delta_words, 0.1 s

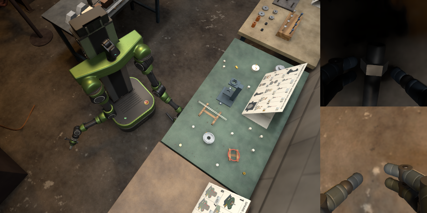R -909 1868 412, -49 87 -8, 11 15 98, 30, tips 0 -24 145, 12 23 146, -12 23 146. L 139 2021 669, 0 100 0, -78 0 -62, 46, tips 0 32 145, 12 -31 147, -12 -32 146. Base. Camera 2042, -2 92 40, 100 2 0

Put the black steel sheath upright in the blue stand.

R right 0 open 1t500500500i500500500m500500500 L left 7 up 1 away 9 close 1t500499500i500500500m500500500
